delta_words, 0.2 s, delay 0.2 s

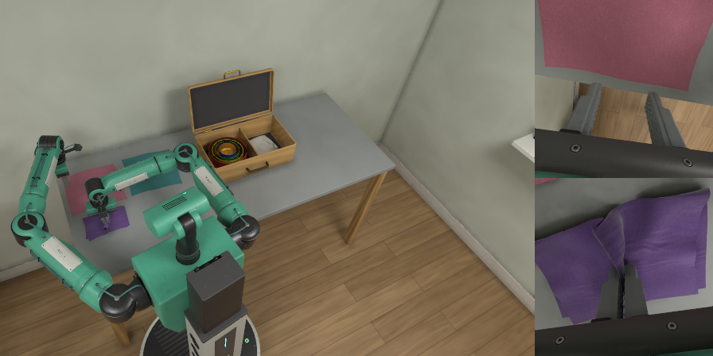R -536 1471 996, 0 100 0, 92 0 38, 3. L -723 1381 1133, 1 100 0, 50 0 -87, 47. Base. Camera 2293, 8 75 66, 99 -11 0

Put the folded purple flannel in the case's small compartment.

R right 2 up 35 cw 1 close 3 L up 1 B500500500
